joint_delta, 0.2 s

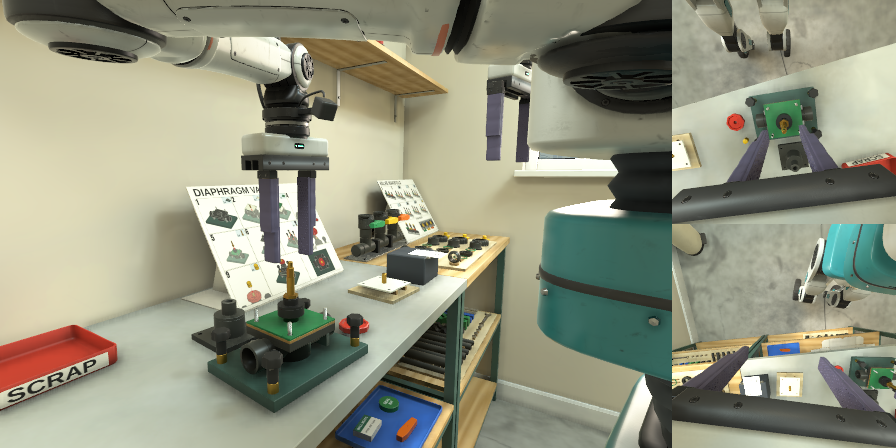R joints 132 65 -97 120 -58 107 -121, 322 -280 1150, 0 0 -100, 0 100 0, 128. L joints 95 40 -88 103 95 -94 70, 453 164 1000, 0 -1 -100, -12 99 -1, 56. Torso joints 386. Base. Camera 11 480 1113, 73 -67 -13, -68 -73 0

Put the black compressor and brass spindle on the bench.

L471503487506472525501500 B500500500
